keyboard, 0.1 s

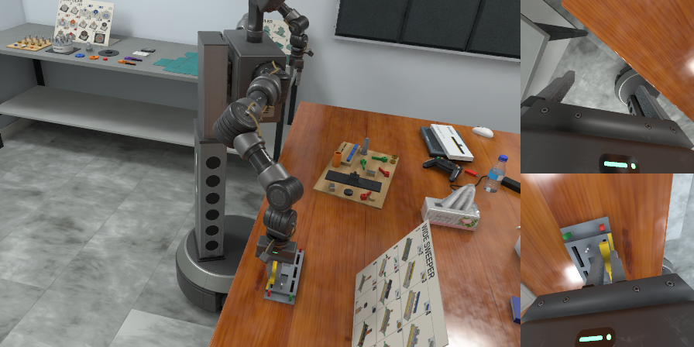R 106 927 934, 0 100 0, -98 0 21, 13. L 239 783 2244, 0 100 0, 23 0 -97, 110. Base. Camera 975, 4 53 85, 100 -7 0

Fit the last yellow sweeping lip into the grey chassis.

R> f4 s1 x13
